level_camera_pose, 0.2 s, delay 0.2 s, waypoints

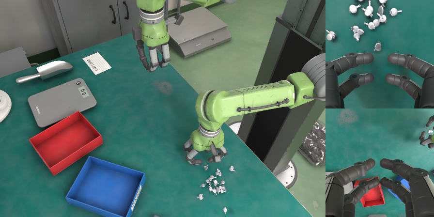R -26 555 636, 0 100 0, 50 0 -86, 6, tips 18 -14 144, 18 8 143, -18 8 143, -18 -8 143. L 131 808 480, 0 100 0, -98 0 -18, 20, tips 18 19 131, 18 -17 131, -18 -17 131, -18 17 131. Camera 834, 0 76 65, 100 0 0
R493639409500600500550500414006t500500500i500500500m500500500r500500500 L533702370500600500402500482020t500500500i500500500m500500500r500500500

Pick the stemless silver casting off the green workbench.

R494639409500600500550500414022t500495502i500511503m500511504r500489504 L533703370500600500402500483018t500498499r500499500
